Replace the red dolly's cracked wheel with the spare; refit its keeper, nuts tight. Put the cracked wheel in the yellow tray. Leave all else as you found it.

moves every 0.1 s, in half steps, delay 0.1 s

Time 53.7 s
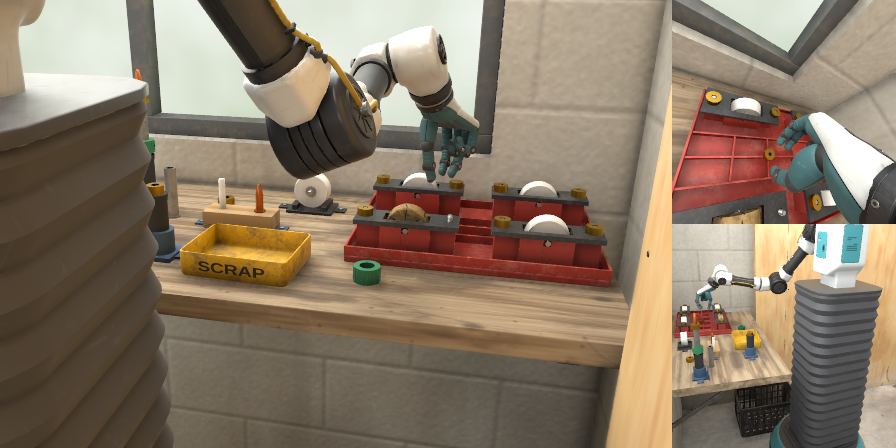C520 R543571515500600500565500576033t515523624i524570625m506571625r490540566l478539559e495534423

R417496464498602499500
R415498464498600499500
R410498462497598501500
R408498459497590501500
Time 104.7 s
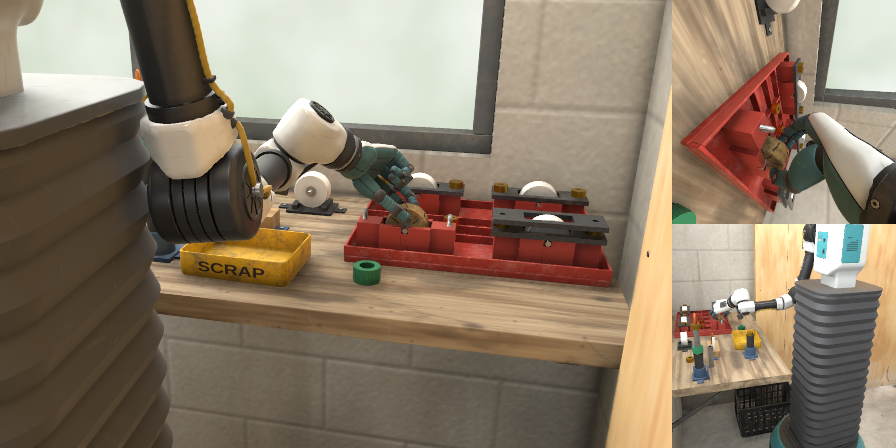C520 R528582498573567484522500598039t515520624i524574625m506574625r490541566l479539560e467548406

Rm500495500
R497498501t500505500i500495500m500495500
Rt500504500m500495500
Rt500504500i500495500m500495500
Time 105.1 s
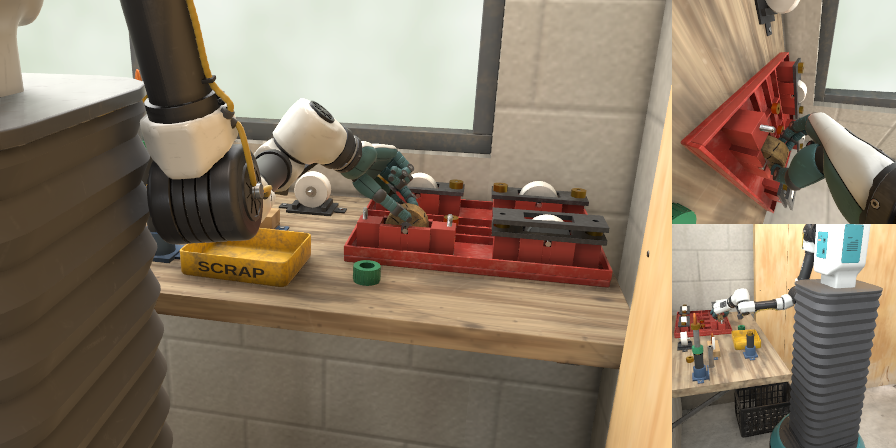C520 R528582498573567484522500598027t515526624i524568625m506568626r490541566l479539560e467548406

Rt500504499i500499500m500498499
Rt501512497i499496499m500495498r500500498l500500498
Rt502520494i499492498m500492496r500500497
R498496499t502522493i499490497m500490496l501500497
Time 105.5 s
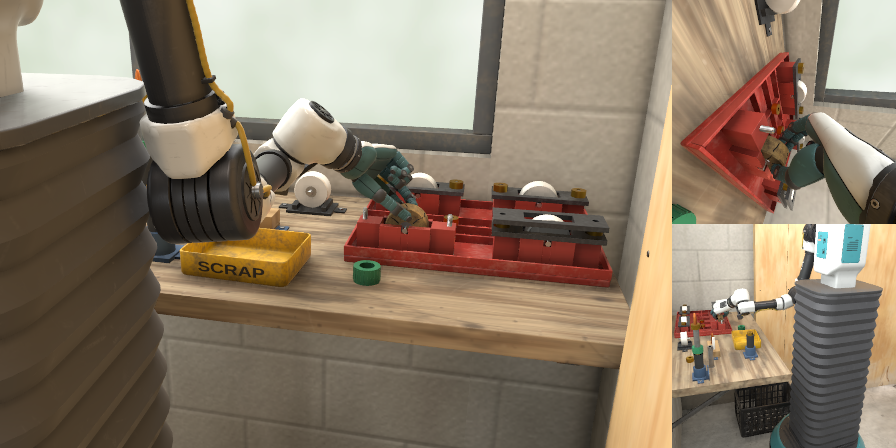C520 R528582498573567484522500598024t515527624i523566626m506566626r490541565l479539559e467548406

R498484499t502522493i499489497m499488496r500500497
R498472499r500500497l501501498
R498462499l500500498
R498460499r500500497l500500498
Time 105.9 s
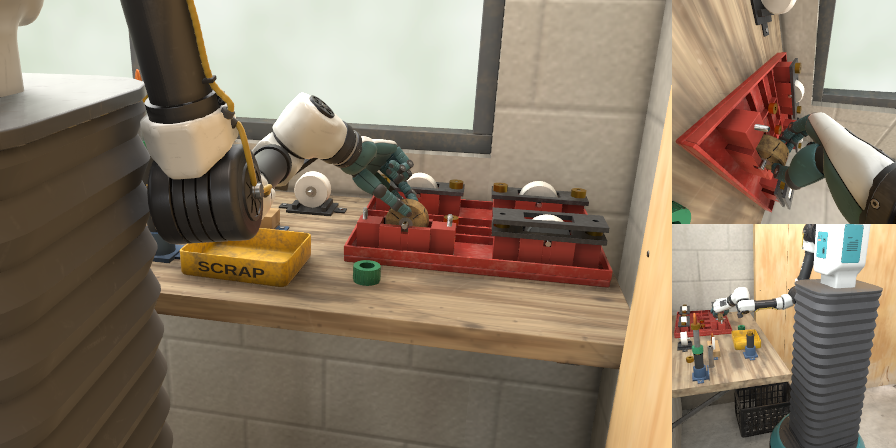C520 R528580498573567484522500598023t515528624i524566625m506565626r491541561l479540556e467548406

R498460499
R497462501r499500497l500501498
R498462499
R498462499
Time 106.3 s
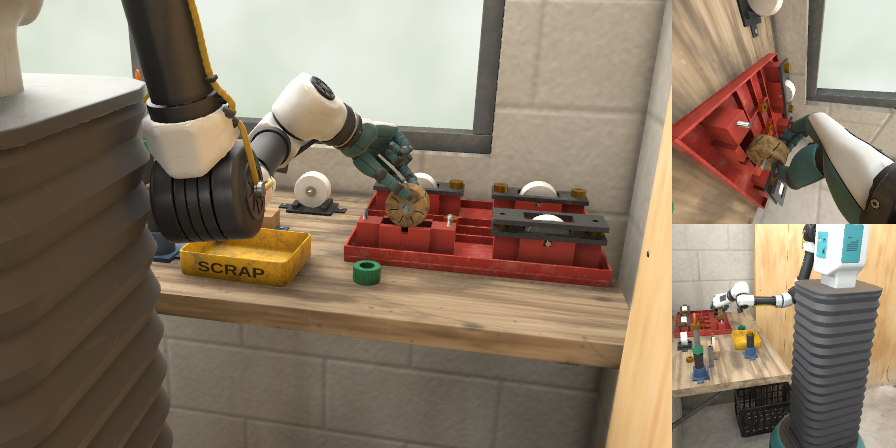C520 R528573498573567484521500598023t515528624i524566625m506565626r490540558l479540554e467548406

R498462495r500501498l500501498
R497464490
R497460473500504500500
R495460454500508500500r500502499
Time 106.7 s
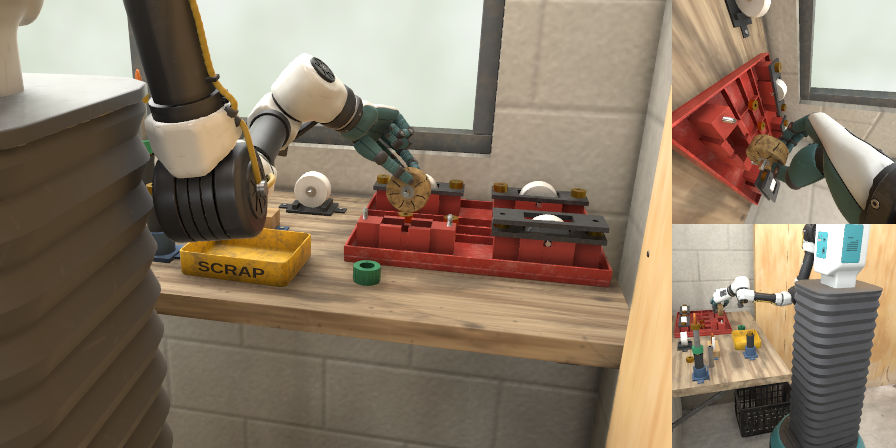C520 R528566496573567484522500598023t515528624i524566625m506565626r490541556l478541551e468548406

R492468427499516502500
R489480405501522503500
R488490390501528503500
R487494385501530503500
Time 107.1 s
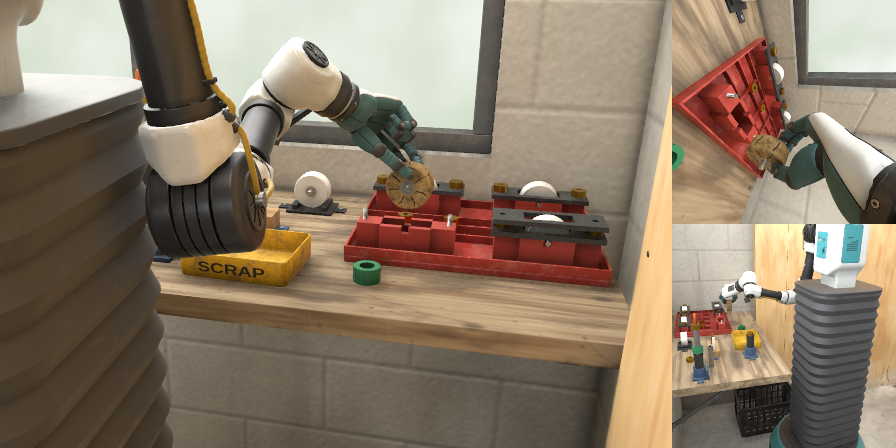C520 R526561481569568477532500595023t515528624i524566625m506565626r490543556l478541551e469549398

R489494386501532503500
R489496386501532503500
R490496390499528502500
R490498397499524502500
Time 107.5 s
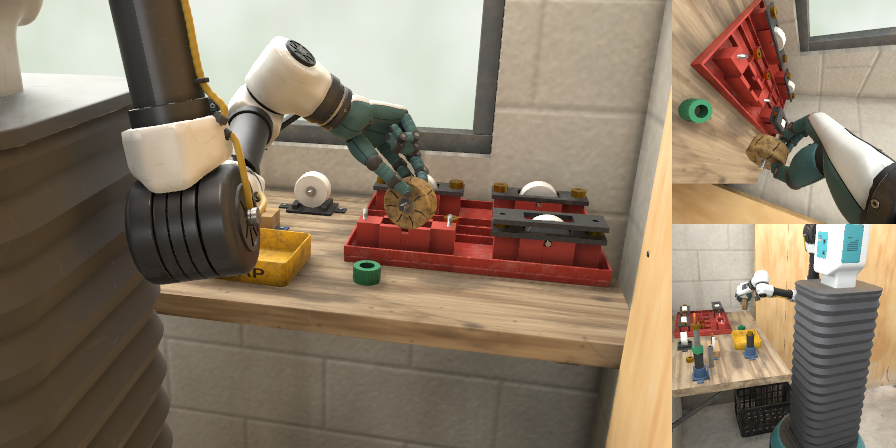C520 R524561459562570464551499586023t515528624i524566625m506565626r490543556l478541551e469548382

R492496414499518502500
R494498434500514500500
R496496464
hold
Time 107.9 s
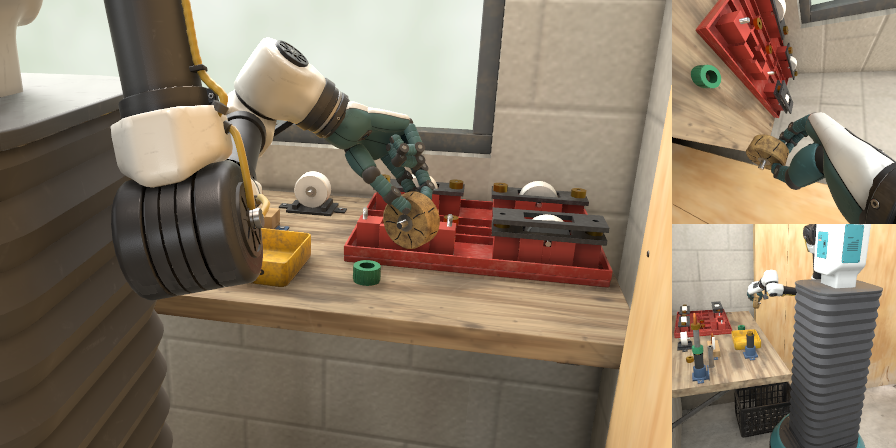C520 R523561444557571458559500581023t515528624i524566625m506565626r490543556l478541551e471544368

hold
hold
hold
R497498501
